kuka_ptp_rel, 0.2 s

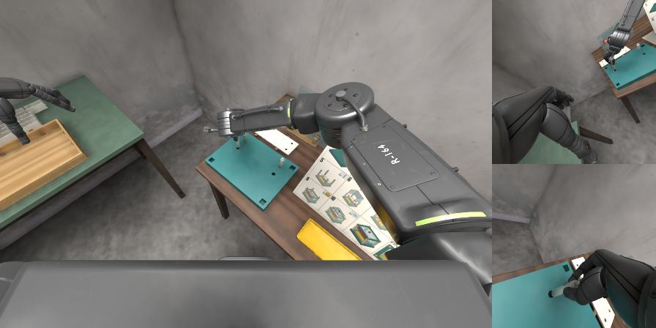R joints 83 0 -118 69 50 -64 102, 591 37 109, 2 -3 -100, 98 -20 3, 3, tips 13 27 104, 13 49 106, 6 37 54, -9 36 48, -18 35 44. L joints 135 102 -109 118 98 -79 -6, 393 411 391, 0 0 -100, -91 42 0, 81, tips 13 10 103, 18 -89 104, 3 -90 105, -11 -90 102, -24 -88 86. Torso joints 793. Base. Head 0 58. Camera 122 3 668, 52 0 -85, 0 -100 0

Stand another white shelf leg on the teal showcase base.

R: PTP_REL {A1 -0.64, A2 -0.32, A3 -0.11, A4 -0.83, A5 -0.33, A6 0.35, A7 -0.04}
R: GRIP(0.2)
